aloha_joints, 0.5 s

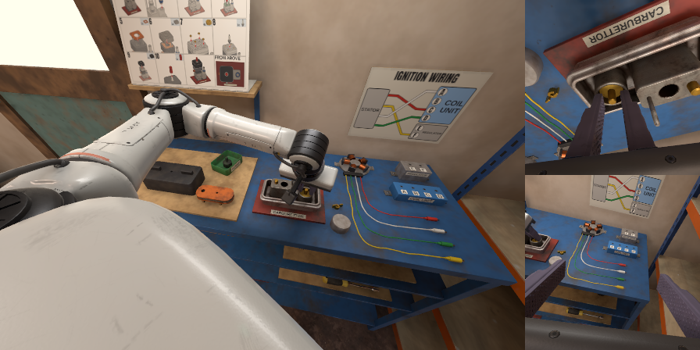R joints 24 65 33 141 -82 88 17, 382 -254 358, 73 47 -50, 57 -82 5, 128. L joints 85 47 -93 117 -125 85 -91, 513 213 72, 46 13 -88, -28 96 0, 23. Torso joints 369. Base. Head 42 43. Camera 131 55 494, 54 49 -68, 67 -74 0
[1.482, 0.816, -1.618, 2.041, -2.174, 1.481, -1.587, 0.18, 0.412, 1.133, 0.579, 2.454, -1.433, 1.542, 0.291, 1.00, 0.369, 0.000, 0.000, 0.000, 0.734, 0.749]

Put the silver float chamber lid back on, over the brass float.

[1.529, 0.782, -1.525, 1.977, -2.006, 1.560, -1.483, 0.18, 0.412, 1.132, 0.579, 2.454, -1.434, 1.542, 0.290, 1.00, 0.369, 0.000, 0.000, 0.000, 0.733, 0.749]
